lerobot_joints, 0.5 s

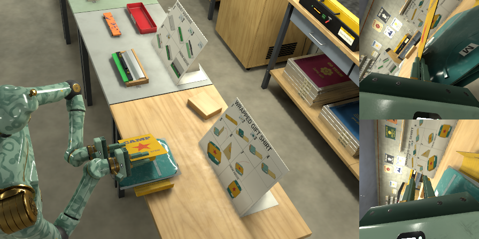R joints 24 -4 -39 111 -39 -60 -55, 585 -35 148, 100 -2 1, 0 -48 -88, 21. L joints 87 26 -129 117 18 -130 -73, 533 122 58, 100 -1 -1, -2 -47 -88, 1. Torso joints 240. Base. Camera 228 -954 1409, 32 61 -72, 92 -37 10
{"right_j1.pos": 23.8, "right_j2.pos": -4.3, "right_j3.pos": -38.8, "right_j4.pos": 110.5, "right_j5.pos": -39.4, "right_j6.pos": -59.6, "right_j7.pos": -55.5, "right_grip.pos": 19, "left_j1.pos": 87.3, "left_j2.pos": 26.2, "left_j3.pos": -129.2, "left_j4.pos": 117.3, "left_j5.pos": 18.1, "left_j6.pos": -129.9, "left_j7.pos": -72.6, "left_grip.pos": 0, "t1.pos": 239.7, "forward.pos": 0.0, "left.pos": 0.0, "turn_left.pos": 0.0}

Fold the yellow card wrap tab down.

{"right_j1.pos": 23.6, "right_j2.pos": -5.7, "right_j3.pos": -39.9, "right_j4.pos": 107.8, "right_j5.pos": -42.3, "right_j6.pos": -58.9, "right_j7.pos": -53.3, "right_grip.pos": 1, "left_j1.pos": 87.4, "left_j2.pos": 26.2, "left_j3.pos": -129.0, "left_j4.pos": 117.5, "left_j5.pos": 17.8, "left_j6.pos": -129.7, "left_j7.pos": -72.2, "left_grip.pos": 0, "t1.pos": 239.7, "forward.pos": -0.2, "left.pos": 0.0, "turn_left.pos": 0.0}
